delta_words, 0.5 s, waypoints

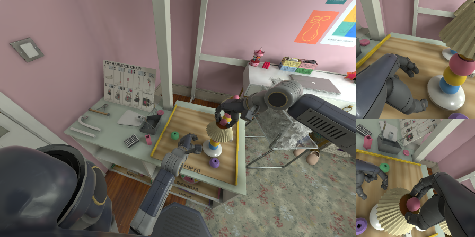R 202 420 351, 0 100 -1, -62 1 78, 35, tips 15 22 125, 24 72 126, 6 72 126, -10 41 62, -22 39 56. L 106 592 331, 64 74 20, 20 8 -98, 58, tips 15 -10 124, 23 -83 126, 6 -83 125, -10 -40 66, -21 -39 59. Base. Camera 679, 1 75 66, 100 -1 0

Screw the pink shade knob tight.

R up 1 away 1 ccw 55 close 14t500504500i500491500m500490500r500499504l501500504 L right 0 open 1t500500500i500501500m500501500r500500500l501500500 B500500500
